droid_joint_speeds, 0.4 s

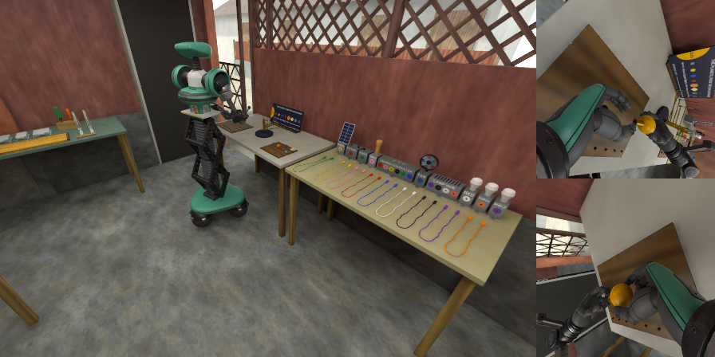R joints 19 12 -41 72 65 -31 78, 489 86 900, 7 99 -8, 64 -11 -76, 28, tips 15 17 124, 15 75 125, 6 45 63, -10 42 56, -22 42 51. L joints 27 14 9 46 68 -82 31, 507 187 900, -15 -99 -5, -63 5 78, 30, tips 15 -24 125, 24 -69 125, 6 -70 125, -9 -40 66, -22 -39 59. Torso joints 412. Base. Camera -1255 -1616 1659, 68 51 -53, 60 -80 -1

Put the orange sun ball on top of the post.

[0.14, 0.16, -0.05, 0.06, 0.32, -0.18, -0.69, 0.87, 0.000, 0.000, 0.000, 0.000, 0.000, 0.000, 0.000, 0.000, 0.000, 0.000, 0.000, 0.000, 0.000, 0.000, 0.000, -0.17, 0.05, -0.09, 0.49, -0.18, 0.07, 0.08, 0.68, 0.000, 0.000, 0.000, 0.000, 0.000, 0.000, 0.000, 0.000, 0.000, 0.000, 0.000, 0.000, 0.000, 0.000, 0.000, 0.000, 0.000, 0.000, 0.000]
